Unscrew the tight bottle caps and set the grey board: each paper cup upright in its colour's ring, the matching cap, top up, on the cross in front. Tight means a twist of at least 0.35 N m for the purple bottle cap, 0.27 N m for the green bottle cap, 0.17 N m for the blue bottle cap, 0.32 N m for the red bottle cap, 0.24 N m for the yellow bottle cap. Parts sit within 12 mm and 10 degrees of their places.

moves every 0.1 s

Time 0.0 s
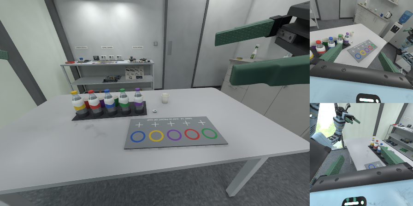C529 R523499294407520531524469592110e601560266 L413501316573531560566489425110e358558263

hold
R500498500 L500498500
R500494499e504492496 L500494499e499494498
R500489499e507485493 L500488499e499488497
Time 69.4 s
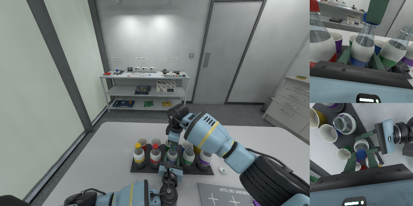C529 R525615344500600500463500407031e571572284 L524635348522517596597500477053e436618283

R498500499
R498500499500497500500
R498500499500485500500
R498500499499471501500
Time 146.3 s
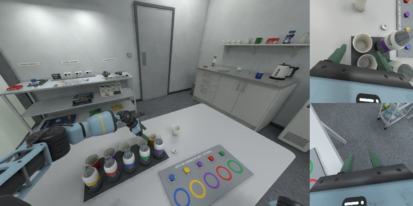C529 R628646279557582505509500400044e635577214 L486631383558580516526500404086e410572313

L509509502500500500497
L518518504
L524524504500500500495
L524524505501500500490
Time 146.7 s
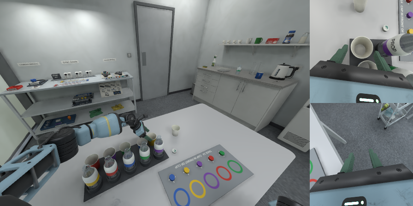C529 R628646279557582505509500400044e635577214 L491636384558580515526500404078e417575314

L519522504
L514518504
L507510503
hold
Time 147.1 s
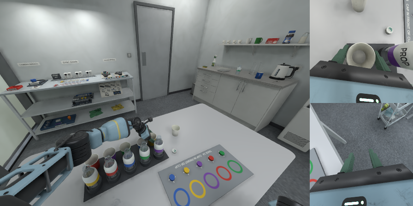C529 R628646279557582505509500400044e635577214 L499645385558580516526500403073e427579314

hold
L499500499500500500489
L500500500
L500500500
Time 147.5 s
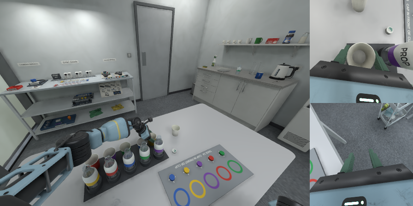C529 R628646279557582505509500400044e635577214 L499645385558580516526500404066e427579315

hold
hold
hold
L500487501
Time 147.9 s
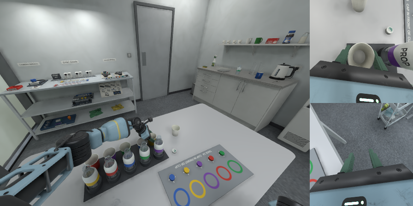C529 R628646279557582505509500400044e635577214 L499645385558580516526500404063e427579314

L499471501500499500500
L498454501
L496445500499498500500
L499439498499498500500
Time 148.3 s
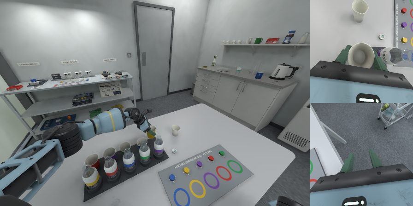C529 R628646279557582505509500400044e635577214 L498627386558580517528500404063e420570316

L503441494500497500500
L511443487500496500500
L519448480500496500500
L530460472500496500500
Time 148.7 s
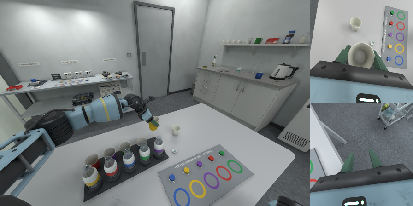C529 R628646279557582505509500400044e635577214 L503601379556580521534500406063e414558318

L538474466500495500500e507479504
L544488462500495500500
L545498460500495500500
L545507459499495500500
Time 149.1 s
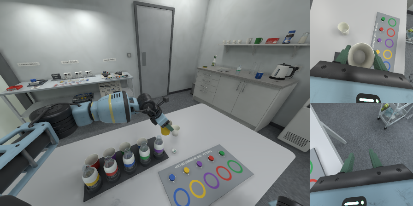C529 R628646279557582505509500400044e635577214 L522596362554580525541501409063e419552319

L544512459499495500500
L542519459500496500500
L539523459500495500500
L535527459500495499500
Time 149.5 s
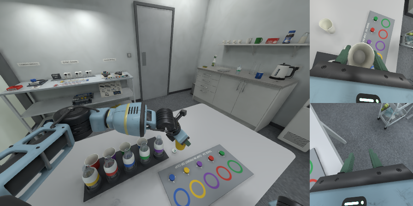C529 R628646279557582505509500400044e635577214 L540605344552580528547500412063e433554321

L533531459500495499500
L530536461500496500500e534521495
L527539462500496500500e533523493
L523541464500496500500
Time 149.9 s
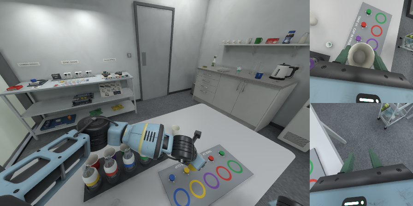C529 R628646279557582505509500400044e635577214 L552621327551580531553500415063e447564319

L519542466500496500500
L514533473500497500500
L509524481500498500500
L504512491
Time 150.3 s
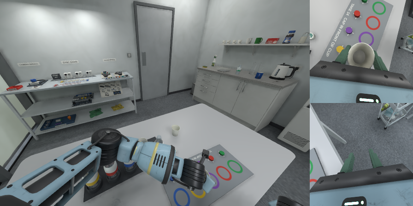C529 R628646279557582505509500400044e635577214 L557634317549580533556500417063e456575314

hold
L500500501
hold
hold
hold
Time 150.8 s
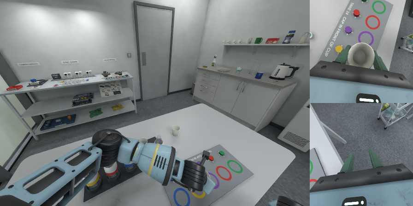C529 R628646279557582505509500400044e635577214 L558634317549580534556500417063e457575314

L500508499
L501516498
L501521498e503509496
L501519499e503508496
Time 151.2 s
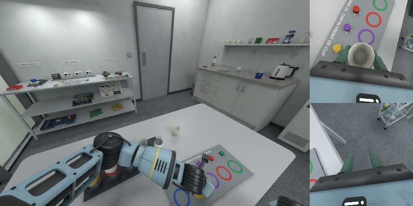C529 R628646279557582505509500400044e635577214 L558640316549580533556500417063e458578312

L500517499e502508496
L500513499
L500507500
hold
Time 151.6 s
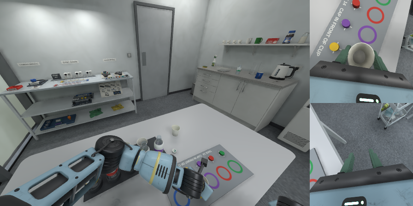C529 R628646279557582505509500400044e635577214 L558645316549580534556500417063e458581311

hold
L499501500500500500521
hold
hold
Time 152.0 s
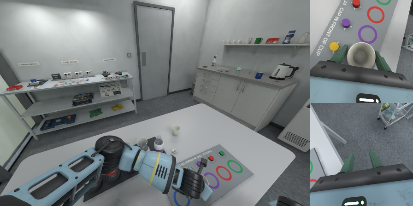C529 R628646279557582505509500400044e635577214 L558646316549580534556500417084e458581311

hold
L498492498
L494480495
L489467495499497501500
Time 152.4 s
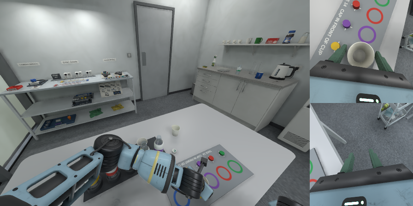C529 R628646279557582505509500400044e635577214 L557642315549580534556500417084e456580312

L484457498498492503500e493475511
L479451506496485505500
L473450517493479508500
L465455525491476509500
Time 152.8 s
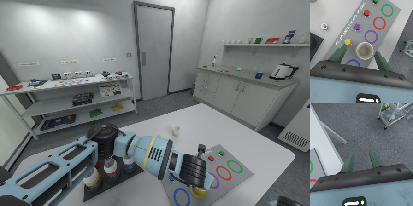C529 R628646279557582505509500400044e635577214 L548622317536585537572500430084e454569317

L458461529491476507500
L452468532492478505500e472478508
L450474533493480504500
L449478535494482503500
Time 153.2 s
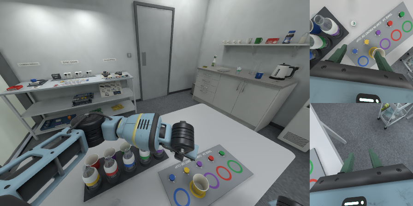C529 R628646279557582505509500400044e635577214 L528608331517592535590499457084e442560320

L448483534494485503500
L447486535495486502500
L448490535495486502500
L448497536494486502503
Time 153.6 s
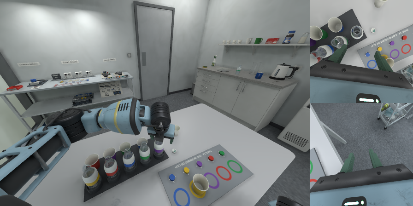C529 R628646279557582505509500400044e635577214 L506602346507595530597500478084e426556320

L449505537494486501500
L452516537493486501500
L459528535491488501500e486507496
L468540531491490501500
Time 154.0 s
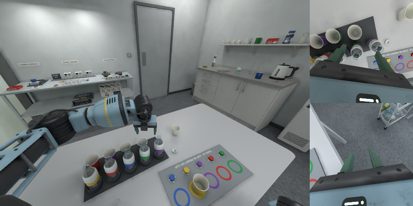C529 R628646279557582505509500400044e636577214 L486608361501598519600500497087e416558318

L477548526491492500500
L486546519492494500500
L493537512495496500500
L498523506498498500500
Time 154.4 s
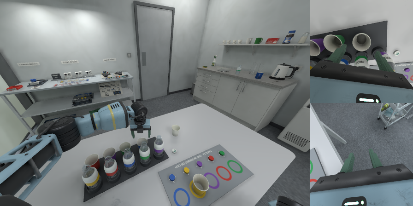C529 R628646279557582505509500400044e635577214 L478626370500600508600500507087e419565317

L500510502
L501502501500500500500
hold
hold
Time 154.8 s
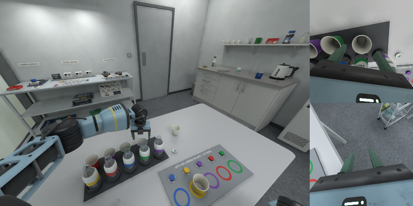C529 R628646279557582505509500400044e635577214 L478629371499600507600500508087e420567318

hold
L500511501500500500496
L500524503500500500491
L500532503
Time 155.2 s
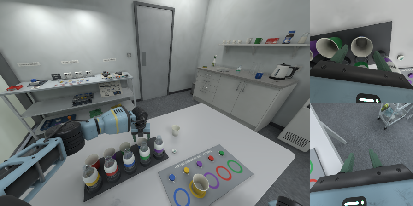C529 R628646279557582505509500400044e635577214 L478636372499600507600500508078e422569317

L501531504501500500495
L501528502
L500522501500500500500
L500512501
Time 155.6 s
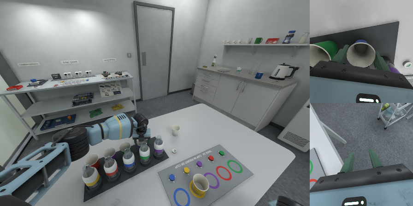C529 R628646279557582505509500400044e635577214 L479646373499600507600500508073e425574316

hold
L500500500
L500500500500500500489
hold
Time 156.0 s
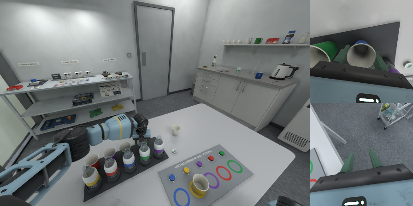C529 R628646279557582505509500400044e635577214 L479647373499600507600500508066e426575316

hold
hold
hold
hold
L500486499
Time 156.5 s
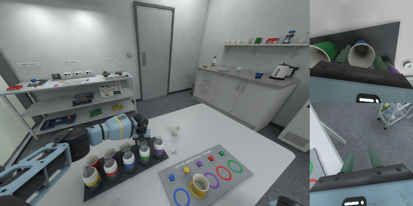C529 R628646279557582505509500400044e635577214 L479647373499600507600500508062e426575316

L502469498500501500500
L505452496501503500500
L508444492501505500500
L509438491500506500500
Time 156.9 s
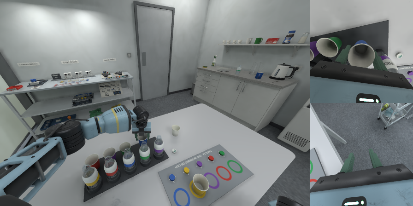C529 R628646279557582505509500400044e635577214 L480628371500600508600500504062e421567318

L511438488500507500500
L514439485500507500500
L518443481500507500500
L527455473500508500500e509477504
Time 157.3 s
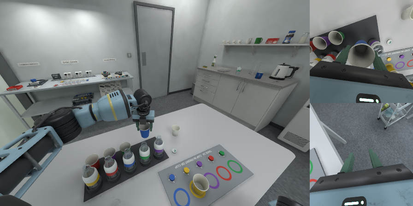C529 R628646279557582505509500400044e635577214 L486602364501600509600500493062e421556319

L535471465500509500500
L538495459499511500500
L539515457499513500500
L537530456499516500500
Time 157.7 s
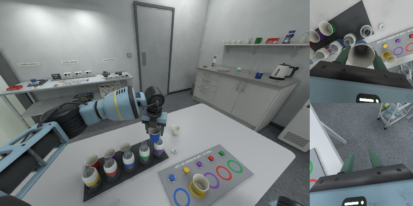C529 R628646279557582505509500400044e635577214 L502598347502600509597500477062e428553321

L535534456499518500500
L532536457500520500500
L531537457500521500500
L530539457499522500500
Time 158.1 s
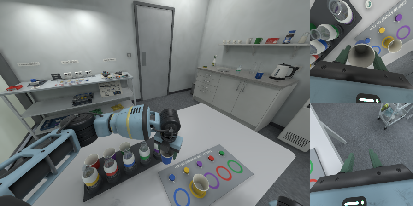C529 R628646279557582505509500400044e635577214 L516613328504600508586501450062e437562320

L530539458499523500500
L529539459499522500500
L527537461499521500500
L522529469500517500500
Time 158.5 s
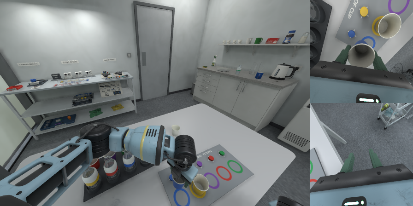C529 R628646279557582505509500400044e635577214 L528630310505600505565500424062e449571317

L515520478500512500500
L507510489500506500500
L502503497
hold
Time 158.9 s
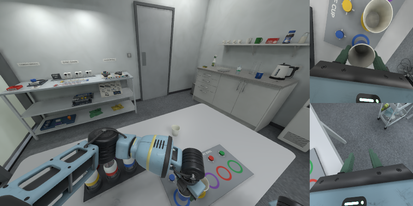C529 R628646279557582505509500400044e635577214 L533636304505600504556501417062e454574315

hold
hold
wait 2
L499513500
L498526500
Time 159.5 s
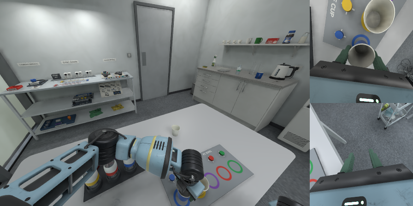C529 R628646279557582505509500400044e635577214 L532639305505600504557500418062e454575315

L499528500
L500520500
L500512500
hold
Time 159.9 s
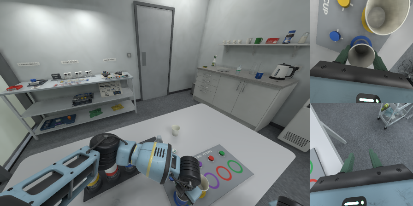C529 R628646279557582505509500400044e635577214 L532647305505600504557500418062e454580313

L500500500
hold
L500500500500500499522
hold
L500497500
L500486499
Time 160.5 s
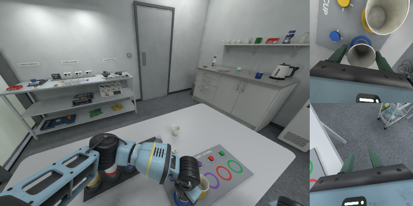C529 R628646279557582505509500400044e635577214 L532647305506600504557500418084e454580313

L499472500
L495459502500502500500
L490451505500504500500e489471511
L480451513500505499500
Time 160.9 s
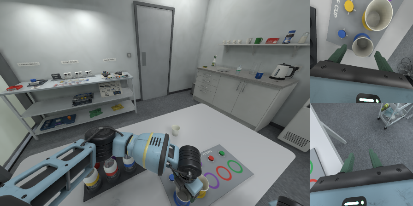C529 R628646279557582505509500400044e635577214 L530630306507600504554500416084e451571316

L470455522501506498500
L462464529502505497500
L457470534502502496500
L455477536502500495500
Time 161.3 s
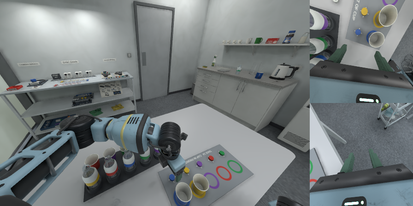C529 R628646279557582505509500400044e635577214 L515614317512599507549500413084e431562320

L454480537502499495500
L454484538503499495500
L453486538503498495500
L452487538503498495500
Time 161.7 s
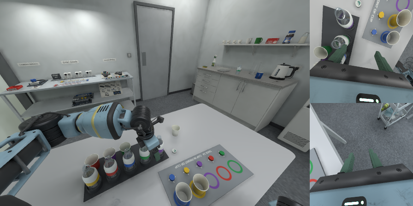C529 R628646279557582505509500400044e635577214 L495606334520597511550500413084e408558316

L452489538503498495500e457492482
L452493538503499494500
L451498537504501493500
L451508534505503492500
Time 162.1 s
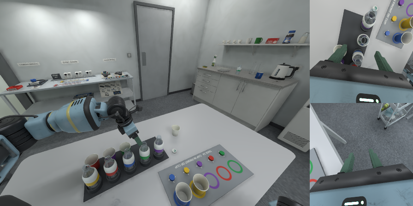C529 R628646279557582505509500400044e635577214 L474603350528595516551499414084e390557307

L452518530505505491503
L455529523505508490500
L459538516506511489500
L466544509506512489500
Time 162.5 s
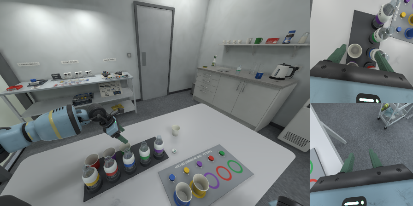C529 R628646279557582505509500400044e635577214 L454614360544588519540499409087e377561295

L473545504505512489500
L481538500503511492500
L488527499503508494500e499508496
L495513499
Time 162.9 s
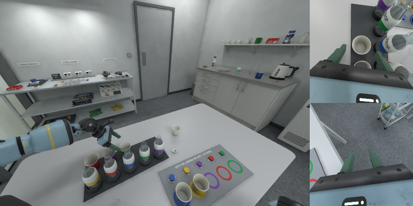C529 R628646279557582505509500400044e636577214 L445630361558580515526500403087e374567290

L498505499
hold
hold
hold
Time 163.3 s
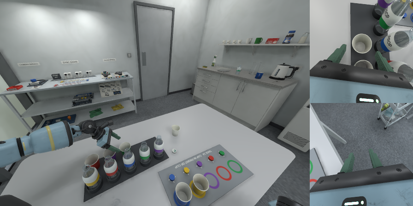C529 R628646279557582505509500400044e635577214 L445632361558580516525500403087e374567290

L509509502500501500496
L517518503500501500491
L522524504
L522524505500500500495
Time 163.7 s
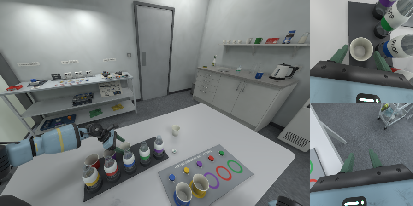C529 R628646279557582505509500400044e635577214 L452639363559580515524500403073e378571293

L518522504
L513518503
L507510501
hold
